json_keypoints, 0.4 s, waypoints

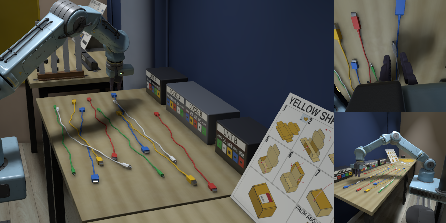R 571 408 71, -3 25 -97, 99 12 0, 20. Base. Camera 126 -1444 608, 32 89 -32, 94 -34 0
{"arm": {"points": [574.1, 377.4, 187.3, 550.7, 405.6, 71.4, 590.3, 410.3, 71.4]}, "base": [0.0, 0.0, 0.000]}

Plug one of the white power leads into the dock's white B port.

{"arm": {"points": [575.0, 376.1, 127.2, 551.4, 404.1, 11.2, 591.0, 409.1, 11.2]}}
